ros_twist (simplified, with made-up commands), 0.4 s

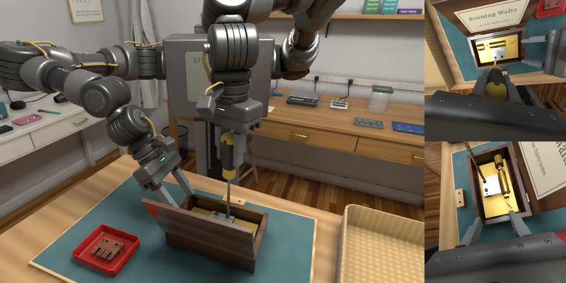R 523 -88 82, 21 54 -82, 93 -37 0, 59. L 550 20 217, 0 1 -100, -69 -72 -1, 32. Camera 1002 -7 488, -88 -2 -47, -1 100 -1

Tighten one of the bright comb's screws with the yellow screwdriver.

right_twist: {linear: {x: 0.000, y: 0.000, z: 0.000}, angular: {x: 0.00, y: 0.00, z: 0.00}}
right_gripper: {position: 0.060}
left_twist: {linear: {x: 0.003, y: 0.004, z: -0.018}, angular: {x: 0.00, y: 0.00, z: -1.25}}
left_gripper: {position: 0.000}
